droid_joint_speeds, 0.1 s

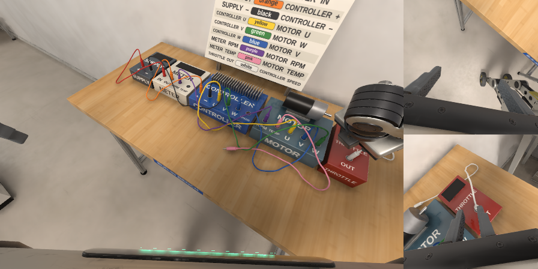R joints 64 73 -80 134 43 -111 127, 350 -386 139, 22 -61 -76, -94 -34 0, 25. L joints -25 65 51 127 83 -111 10, 294 429 215, 20 -3 -98, -15 -99 0, 110. Torso joints 480. Base. Head 2 54. Camera 113 3 483, 58 2 -81, 3 -100 0

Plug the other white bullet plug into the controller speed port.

[0.20, -0.01, 0.38, -0.52, 0.76, 0.10, -0.09, 0.78, 0.00, 0.00, 0.00, 0.00, 0.00, 0.00, 0.00, 0.00, 0.000, 0.000, 0.000, 0.00, 0.00, 0.00]
